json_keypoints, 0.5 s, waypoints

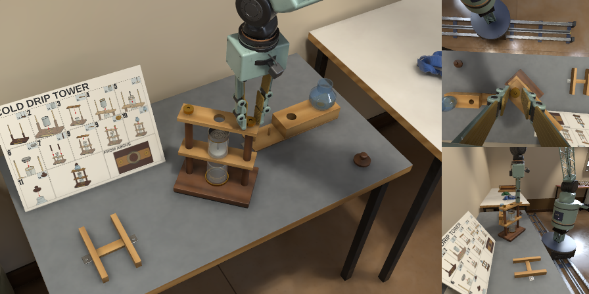R 754 -8 294, 0 0 -100, 54 84 0, 35. Base. Camera 300 893 1275, 35 -58 -74, -84 -54 3
{"arm": {"points": [753.7, -7.2, 414.4, 739.0, -30.8, 294.5, 768.9, 15.5, 294.4]}, "base": [0.0, 0.0, 0.000]}

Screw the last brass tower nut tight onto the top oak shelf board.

{"arm": {"points": [753.4, -7.4, 413.4, 743.0, -24.2, 293.4, 764.4, 8.6, 293.4]}}
